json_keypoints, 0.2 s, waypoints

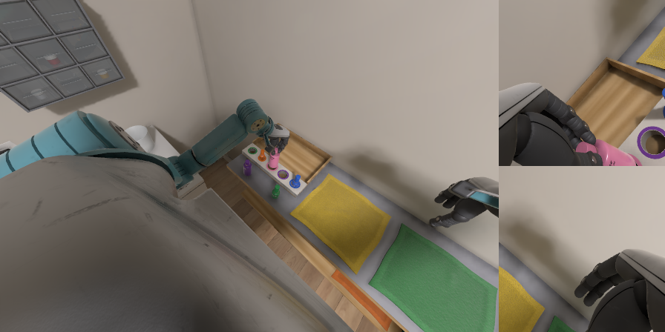R 482 -149 237, 0 0 -100, 100 -2 0, 50, tips 15 14 124, 21 79 125, 4 79 125. L 463 270 104, 0 0 -100, -99 17 0, 10, tips 16 -34 125, 21 -58 125, 4 -59 126. Base. Camera 101 51 583, 41 41 -82, 71 -71 0
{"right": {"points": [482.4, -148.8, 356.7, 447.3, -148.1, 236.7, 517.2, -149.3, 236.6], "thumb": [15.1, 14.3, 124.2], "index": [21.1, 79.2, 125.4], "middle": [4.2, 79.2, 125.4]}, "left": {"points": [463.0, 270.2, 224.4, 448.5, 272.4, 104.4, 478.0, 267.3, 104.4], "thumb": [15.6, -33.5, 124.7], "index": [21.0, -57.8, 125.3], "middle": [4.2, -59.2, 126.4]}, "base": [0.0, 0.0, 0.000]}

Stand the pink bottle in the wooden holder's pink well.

{"right": {"points": [482.3, -148.8, 356.7, 447.3, -148.1, 236.7, 517.1, -149.2, 236.6], "thumb": [15.2, 14.1, 123.9], "index": [21.0, 78.9, 125.1], "middle": [4.2, 79.0, 125.4]}, "left": {"points": [462.7, 269.6, 224.7, 453.1, 271.0, 104.7, 472.8, 267.6, 104.7], "thumb": [14.7, -45.5, 120.7], "index": [20.4, -51.5, 123.3], "middle": [4.7, -52.9, 124.0]}, "base": [0.1, -0.2, 0.000]}
